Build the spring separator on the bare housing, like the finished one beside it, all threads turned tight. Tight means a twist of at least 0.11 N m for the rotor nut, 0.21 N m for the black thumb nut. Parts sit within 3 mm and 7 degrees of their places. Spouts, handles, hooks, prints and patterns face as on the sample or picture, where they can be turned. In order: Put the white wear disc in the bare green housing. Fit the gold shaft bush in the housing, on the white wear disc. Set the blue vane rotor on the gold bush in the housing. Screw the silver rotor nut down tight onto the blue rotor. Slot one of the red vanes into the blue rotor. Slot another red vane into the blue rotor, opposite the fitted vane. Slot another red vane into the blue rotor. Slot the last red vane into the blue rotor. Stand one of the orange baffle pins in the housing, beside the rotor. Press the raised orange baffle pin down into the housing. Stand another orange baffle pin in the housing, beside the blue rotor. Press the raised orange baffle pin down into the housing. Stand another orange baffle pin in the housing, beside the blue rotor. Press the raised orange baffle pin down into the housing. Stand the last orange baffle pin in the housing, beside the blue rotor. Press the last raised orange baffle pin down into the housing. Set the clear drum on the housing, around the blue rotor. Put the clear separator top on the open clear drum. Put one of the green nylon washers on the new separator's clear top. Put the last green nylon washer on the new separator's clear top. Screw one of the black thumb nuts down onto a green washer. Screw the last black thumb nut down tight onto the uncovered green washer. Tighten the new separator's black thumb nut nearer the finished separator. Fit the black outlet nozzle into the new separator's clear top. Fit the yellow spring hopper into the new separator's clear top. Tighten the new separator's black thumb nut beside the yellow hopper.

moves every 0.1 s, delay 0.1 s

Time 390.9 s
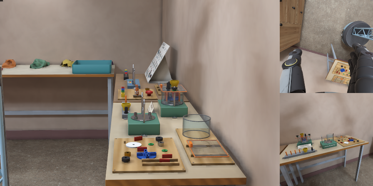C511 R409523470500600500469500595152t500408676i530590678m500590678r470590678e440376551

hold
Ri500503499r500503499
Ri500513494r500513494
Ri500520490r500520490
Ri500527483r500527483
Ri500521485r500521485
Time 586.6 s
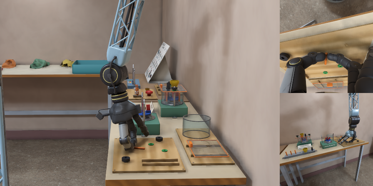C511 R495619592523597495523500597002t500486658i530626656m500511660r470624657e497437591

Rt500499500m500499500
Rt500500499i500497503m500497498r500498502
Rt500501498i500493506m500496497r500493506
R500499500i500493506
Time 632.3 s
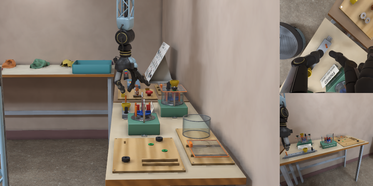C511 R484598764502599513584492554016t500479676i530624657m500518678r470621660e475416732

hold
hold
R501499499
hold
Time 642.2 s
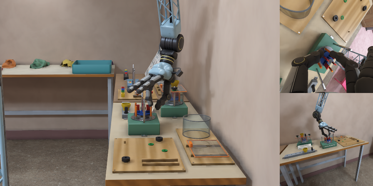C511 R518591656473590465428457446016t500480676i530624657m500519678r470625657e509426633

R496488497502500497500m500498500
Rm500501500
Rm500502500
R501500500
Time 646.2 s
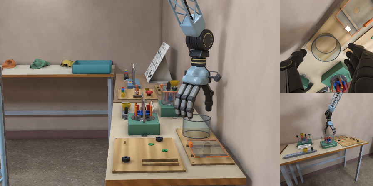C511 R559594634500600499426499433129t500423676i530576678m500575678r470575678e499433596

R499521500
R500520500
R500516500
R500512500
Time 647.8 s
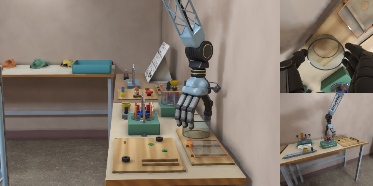C511 R559603634500600499426499433112t500430676i530564678m500565678r470564678e500441597

Rt500504500i500495500m500495500r500495500
Rt500504500i500495500m500495500r500495500
Rt500504500i500495500m500495500r500495500
Rt500499500i500495500m500501500r500495500
Ri500495500m500501500r500495500
Ri500495500r500495500
Ri500499500r500495500
Rr500495500
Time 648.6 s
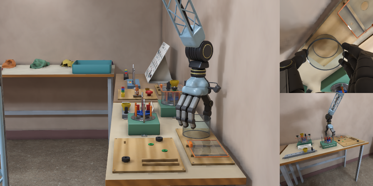C511 R559603634500600499426499433109t500431676i530556678m500564678r470554678e500441597

Rt500506500i500499500m500499500r500499500
Rt500511500i500497500m500497500r500498500
Rt500515500i500494500m500494500r500496500
Rt500516501i500492500m500493501r500492500
R500496500
R500489500
R496478502
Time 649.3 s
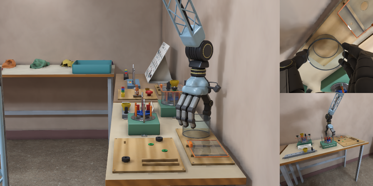C511 R559602634500600499426499433106t500434676i530556678m500563678r470555678e500440597

R490467505m500493500
R480457509
R469452514
R461451518
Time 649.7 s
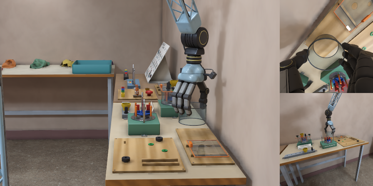C511 R551585638501600499426500433106t500434676i530556678m500563678r470555678e499421596

R456452520
R454454521
R454456522
R453458522
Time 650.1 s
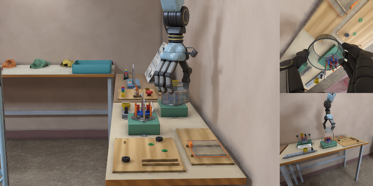C511 R533566646501600499426500433106t500434676i530556678m500563678r470555678e495397601

R451459523
R450472523
R450495524
R458522521
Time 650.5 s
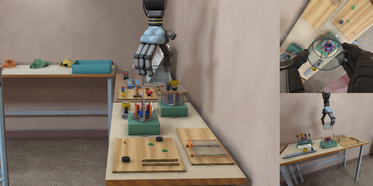C511 R513556656501600499426500432106t500434676i530556678m500563678r470555678e493382611

R474544514499500501500
R487550506
R495541502
R498524500
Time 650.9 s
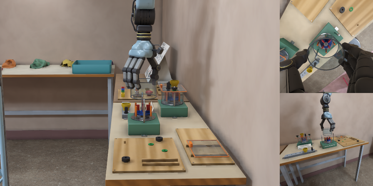C511 R506574660500600499426499432106t500434676i530556678m500563678r470555678e501397616

R499510500
hold
hold
hold
hold
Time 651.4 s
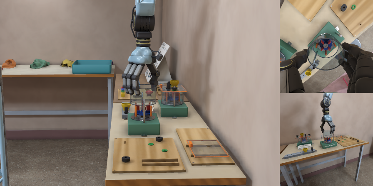C511 R505576660500600499426499432106t500434676i530556678m500563678r470555678e502400616

R500502500501500500500
R501504500
R500505500501500500500
R500506500
R500510500
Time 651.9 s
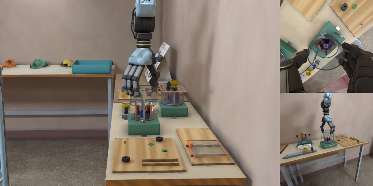C511 R505578660500600500426500432106t500434676i530556678m500563678r470555678e502402615

R500514500
R500516500
R500515500e503517497
R500515500e503517497
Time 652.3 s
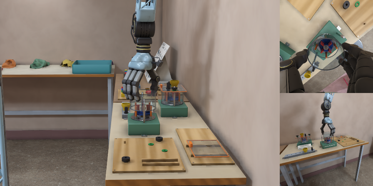C511 R506584660500600500426500432106t500434676i530556678m500563678r470555678e503409615

R500515500e502518496
R500516500
R500515500
R500510500
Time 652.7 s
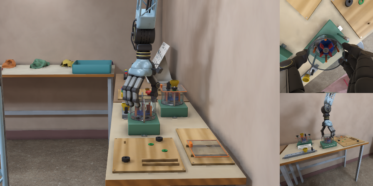C511 R506590660500600500426500432106t500434676i530556678m500563678r470555678e504415614

R500506500
hold
R500500500
hold
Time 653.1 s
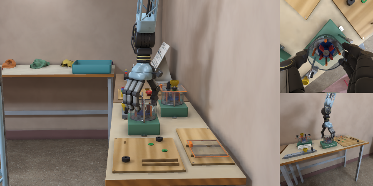C511 R506593660500600500426500432108t500432676i530556678m500563678r470555678e505417614

hold
Rt500507501i500496500m500497500r500496500
Rt500499500i500499500m500500501r500499500
Ri500501500m500501500r500501500
hold
Rt500499500i500501500m500501500r500501500
Ri500502500m500501500r500502500
Rt500496500i500506500m500505500r500506500
Rt500494500i500512500m500508500r500512500
Rt500493500i500513500m500510500r500514500
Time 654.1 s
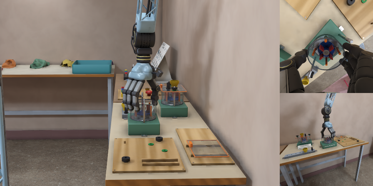C511 R506593660500600500426500432117t500429676i530563678m500569678r470562678e505417614

Rt500496500
Rt500499500m500503500
Rm500499500
Rm500498500
Rm500497500
hold
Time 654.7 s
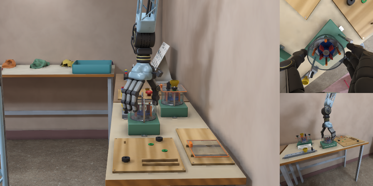C511 R506593660500600500426500432123t500426676i530572678m500572678r470572678e505417614

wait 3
R500489500
R500478499
R505467494
R509464488
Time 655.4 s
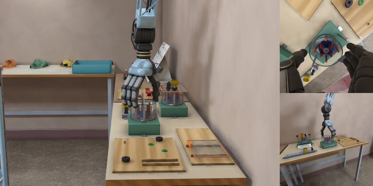C511 R506585659500600500426500432123t500426676i530572678m500572678r470572678e503409614

R511469485
R510479486
R506490491500500501500
hold
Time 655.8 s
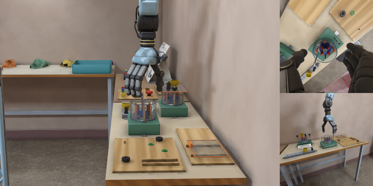C511 R510575654500600500426500432123t500426676i530572678m500572678r470572678e500397614

R500500500
hold
hold
Rt500493499i500508499m500507499r500508499
Rt500477494i500523494m500523494r500523494
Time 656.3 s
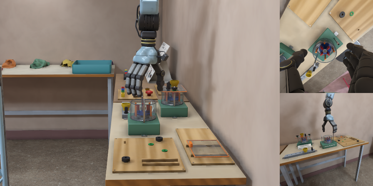C511 R510575654499600500426500432126t500424676i530574678m500573678r470574678e500397614

Rt500466488i500537487m500532489r500535488
Rt500463482i500532486m500533486r500536484
Ri500524488m500525487r500524487
Ri500513492m500515491r500513492
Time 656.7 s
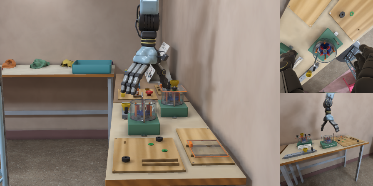C511 R510575654499600500426500432152t500387661i530612664m500612665r470614663e500397614

Rt500493494
Rr500502499
hold
Re501497507
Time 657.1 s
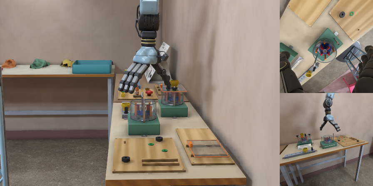C511 R510575654499600500426500432152t500381656i530618660m500617661r470619660e500397614

Re503493518
Re504492527
R500500500e503490527
Re503493529
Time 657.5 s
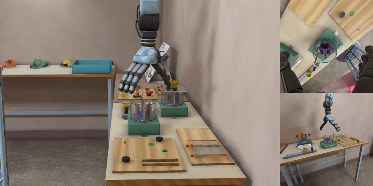C511 R510575654499600500426500432152t500381656i530618660m500617661r470619660e501394623

Re502493528
R501499500e502493527
Re501494527
Re501495527
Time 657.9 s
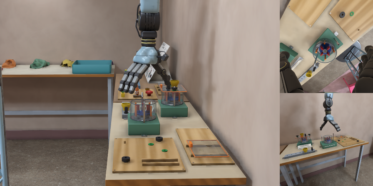C511 R511575654499600500426500432152t500381656i530618660m500617661r470619660e502392634

Re501497525
R500498500t500501502i500498501m500498501r500498501e500496524
R500492499500495500500t500505505i500494503m500494503r500494503e497490530
R501486497500488500500t500509508i500494503m500494503r500491506e493484543
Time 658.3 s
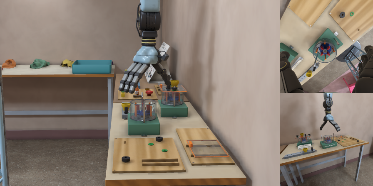C511 R510574653499600500428500431152t500382657i530615662m500615662r470616662e502389644

R505481494500479500500t500507505i500494503m500495503r500495503e491482549
R508481489499472500500t500506505i500495504m500495504r500496503e491484540
R513486481499466500500r500497502e494490523
R517494475500463500500t500502502i500499501m500498501r500495503e499499506
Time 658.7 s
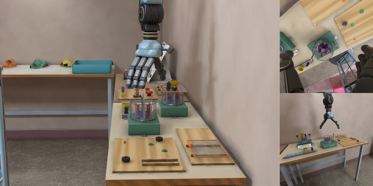C511 R514567649500600500459500409152t500389664i530609666m500609666r470610666e499383658

R519503474500462500500i500499501m500499501r500498502e503505491
R519508474500462500500i500499501r500499501e506510482
R518511475500463500500t500501501m500499501e507513478
R519512475500463500500e507514476
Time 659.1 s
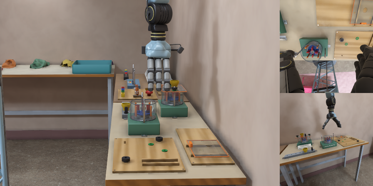C511 R521570638500600500513500401152t500390665i530608667m500608667r470608667e501387652

R518514476500462500500e507517474
R517515476500462500500e506517474
R517515477500463500500e505517473
R517515476500463500500e505518474
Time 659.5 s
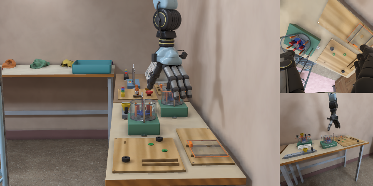C511 R529576628499600500564500423152t500391665i530608667m500607667r470607667e503394642

R518515476500463499500
R518515477500463499500
R517515477500462500500
R517515477500462500500
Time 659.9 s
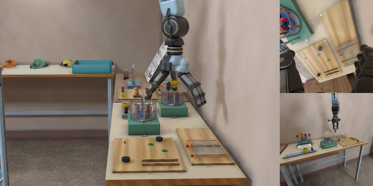C511 R536582618500600500595500468152t500391665i530607667m500607667r470607667e505401632

R517515476500463499500
R517515476501463499500
R517515476501462500500
R517515476500462500500
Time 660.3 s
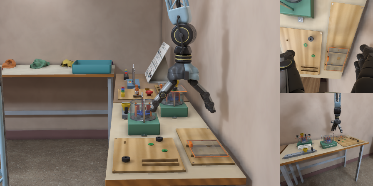C511 R543588608500600500597500523152t500391665i530607667m500607667r470607667e505410619

R518515477500463500500
R517516477500463499500
R517516476500463499500
R517516477500462500500
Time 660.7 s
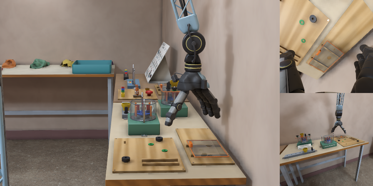C511 R550595598500600500571500570152t500391665i530607667m500607667r470607667e503420606

R517516478500462500500
R517517478501463499500
R516517478501464499500
R515517479500466499500
